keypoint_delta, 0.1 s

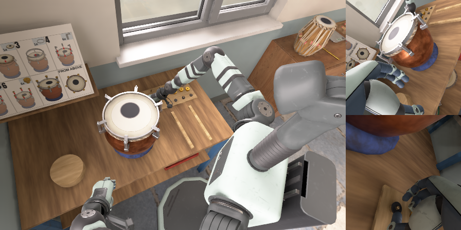R -1 990 683, 0 100 0, -100 0 -5, 13, tips 14 21 90, 14 58 91, 5 36 63, -8 34 56. L -105 690 131, 3 100 0, 9 0 -100, 43, tips 13 -12 105, 20 -67 105, 5 -67 105, -8 -34 55. Base. Camera 1012, 11 83 54, 99 -13 0

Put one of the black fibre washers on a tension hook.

R500506500500500500500500500t500500500i500499500m500500500r500500500 L500500500500500504501500495t500500500i500500500m500499500r500500500
